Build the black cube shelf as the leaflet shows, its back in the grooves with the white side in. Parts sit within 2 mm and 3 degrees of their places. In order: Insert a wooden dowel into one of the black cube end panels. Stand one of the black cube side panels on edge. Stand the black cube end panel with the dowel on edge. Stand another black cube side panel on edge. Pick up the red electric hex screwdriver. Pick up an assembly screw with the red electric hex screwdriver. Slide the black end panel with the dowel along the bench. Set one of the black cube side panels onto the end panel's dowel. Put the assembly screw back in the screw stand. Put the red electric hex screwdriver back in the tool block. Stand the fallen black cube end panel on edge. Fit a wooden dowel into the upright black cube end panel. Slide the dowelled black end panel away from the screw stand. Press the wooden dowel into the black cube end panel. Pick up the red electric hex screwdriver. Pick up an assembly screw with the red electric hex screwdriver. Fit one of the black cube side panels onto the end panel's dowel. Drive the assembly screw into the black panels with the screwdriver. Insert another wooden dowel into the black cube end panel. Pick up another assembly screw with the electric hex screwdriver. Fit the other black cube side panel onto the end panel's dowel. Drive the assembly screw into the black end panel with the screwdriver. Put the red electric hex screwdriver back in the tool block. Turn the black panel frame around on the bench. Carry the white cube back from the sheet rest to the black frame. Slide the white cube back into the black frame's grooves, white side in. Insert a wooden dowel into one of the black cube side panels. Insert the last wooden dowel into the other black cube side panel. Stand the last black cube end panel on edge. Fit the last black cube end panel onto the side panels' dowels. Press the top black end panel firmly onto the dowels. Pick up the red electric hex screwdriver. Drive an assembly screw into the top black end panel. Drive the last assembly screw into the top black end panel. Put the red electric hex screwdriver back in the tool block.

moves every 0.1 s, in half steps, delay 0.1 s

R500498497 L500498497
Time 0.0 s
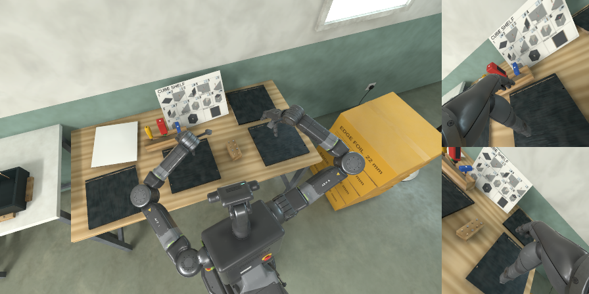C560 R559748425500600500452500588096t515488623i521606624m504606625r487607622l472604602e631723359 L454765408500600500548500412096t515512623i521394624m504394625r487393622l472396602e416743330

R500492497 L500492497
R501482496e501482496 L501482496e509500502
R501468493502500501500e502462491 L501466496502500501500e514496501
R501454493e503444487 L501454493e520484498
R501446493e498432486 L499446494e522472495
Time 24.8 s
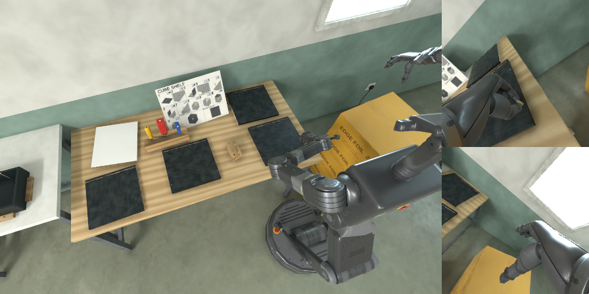C560 R707701468500600500468500595096t515488623i521606624m504606625r487607622l472604602e763663384 L627811438500600506532506405000t514464624i516443625m507455563r490457556l478459551e567758370

Lt500503500i499497500
Lt501504500m500501503r500502502l500500501
Li500498500m500500504r500501504l500501503
Lt501503500i500498500m500501504r500503505l501503504
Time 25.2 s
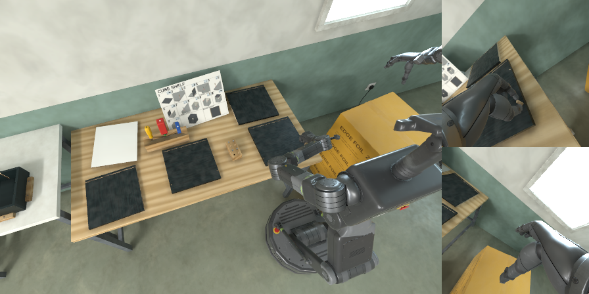C560 R707701468500600500468500595096t515488623i521606624m504606625r487607622l472604602e763663384 L627811438500600506532505405004t514467624i516440625m507456564r490458557l478459551e567758370

Lm500501507r500501506l501502505
Lt500501500l501500503
Lm500500505r500499503l501500503
Lr500500502
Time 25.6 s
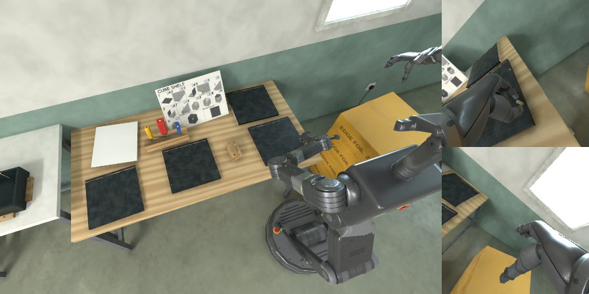C560 R707701468500600500468500595096t515488623i521606624m504606625r487607622l472604602e763663384 L627811438500600506532506405007t515469624i516437625m507457572r490460563l478461557e567758370

Lr500500502l500500502
Li500499500
hold
L500492500
L500484500
L498476499
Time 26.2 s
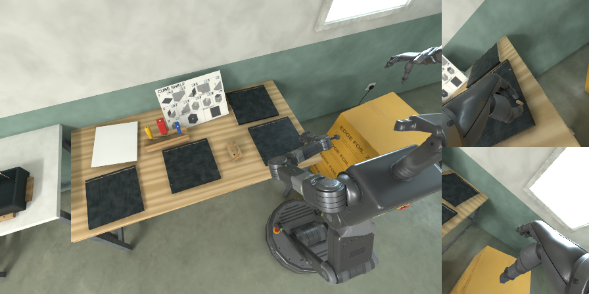C560 R707701468500600500468500595096t515488623i521606624m504606625r487607622l472604602e763663384 L627811438500600506532505405008t515470624i516437625m507457574r490460566l478461559e567758370

L497472497
L495472496
L498474496
L498482496
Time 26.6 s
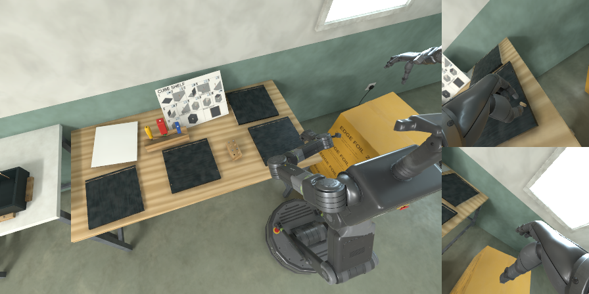C560 R707701468500600500468500595096t515488623i521606624m504606625r487607622l472604602e763663384 L627806438500600506532506405008t515470624i516437625m507457574r490460566l478461559e566757371

hold
hold
hold
hold
Lt514494500i499492501m499500505r500501501
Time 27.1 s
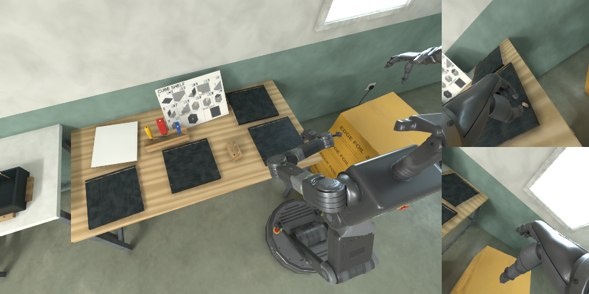C560 R707701468500600500468500595096t515488623i521606624m504606625r487607622l472604602e763663384 L627804438500600506532506405008t515470624i516437625m507457574r490460566l478461559e565756371

Lt538477491i499464498m498489532r500502515l501501506
Lt548460477i506436484m496446551r497477547l497492530
Lt534448462i507439477m497403527r493425547l486458544
Lt502447457i509460476m500405492r493397510l479425522
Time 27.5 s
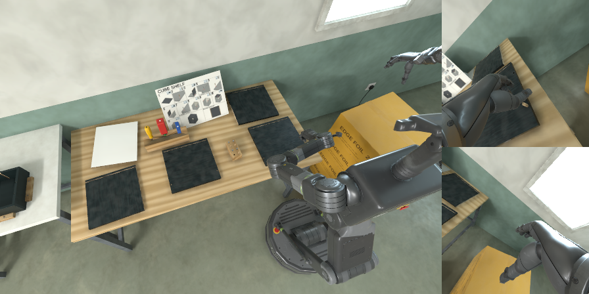C560 R707701468500600500468500595096t515488623i521606624m504606625r487607622l472604602e763663384 L627804438500600506532506405014t554449616i516399623m504442611r490460589l480461571e565756371

Lt493468472i507483486r496423483l483431496
Lt490486489i504497497m502487490r500475487l493467488
Lt496499501i498511510m500506505r500498499l498492493
Lt496512509i491540525m499545520r501521513l500505503
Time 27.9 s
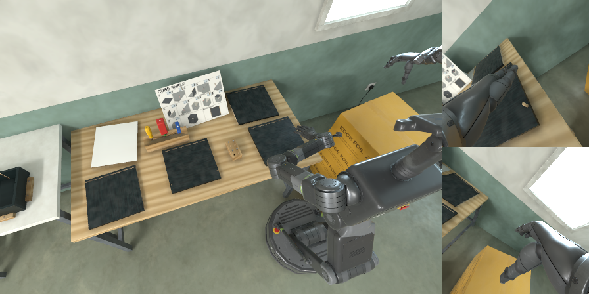C560 R707701468500600500468500595096t515488623i521606624m504606625r487607622l472604602e763663384 L627804438500600506532506405029t560399575i526360601m504351607r483361604l458385593e565756371

Lt489527513i491571525m500589502r504571510l508538512
Lt478539508i496577511m502591463r506593475l517570493
Lt469544497i500548500m503554454r506568450l517564466
Lr503524456l505534459
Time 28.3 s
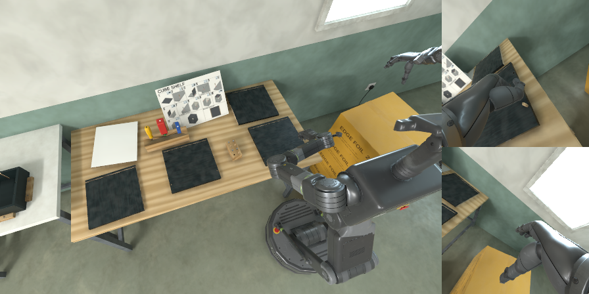C560 R707701468500600500468500595096t515488623i521606624m504606625r487607622l472604602e763663384 L627804438500600506532506405000t546424589i516429629m504441608r487436611l473427602e565756371

Li500503499l506507475
Lt494505497i500502499m500501494r500500494
Lt497502498i500504499m500500495l501500497
Lt498501498i501504499
